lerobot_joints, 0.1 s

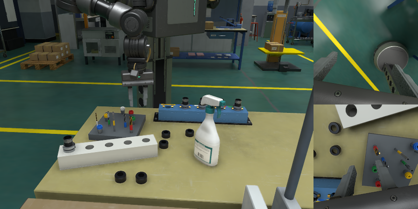R joints 98 69 -118 113 -70 -5 -22, 402 -469 147, 0 1 -100, -44 -90 -1, 40. L joints -6 132 7 114 -69 37 126, 375 509 441, 0 0 -100, 0 -100 0, 110. Torso joints 754. Base. Camera 1114 -932 503, -73 56 -39, 61 79 0
{"right_j1.pos": 98.4, "right_j2.pos": 69.2, "right_j3.pos": -118.4, "right_j4.pos": 113.1, "right_j5.pos": -69.8, "right_j6.pos": -4.6, "right_j7.pos": -21.6, "right_grip.pos": 36, "left_j1.pos": -6.2, "left_j2.pos": 132.2, "left_j3.pos": 6.8, "left_j4.pos": 113.6, "left_j5.pos": -68.9, "left_j6.pos": 37.2, "left_j7.pos": 125.8, "left_grip.pos": 100, "t1.pos": 754.4, "forward.pos": 0.0, "left.pos": 0.0, "turn_left.pos": 0.0}

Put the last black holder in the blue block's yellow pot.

{"right_j1.pos": 98.9, "right_j2.pos": 73.9, "right_j3.pos": -118.2, "right_j4.pos": 104.9, "right_j5.pos": -70.4, "right_j6.pos": -2.6, "right_j7.pos": -16.6, "right_grip.pos": 36, "left_j1.pos": -6.2, "left_j2.pos": 132.3, "left_j3.pos": 6.8, "left_j4.pos": 113.6, "left_j5.pos": -68.9, "left_j6.pos": 37.3, "left_j7.pos": 125.8, "left_grip.pos": 100, "t1.pos": 753.9, "forward.pos": 0.0, "left.pos": 0.0, "turn_left.pos": 0.0}
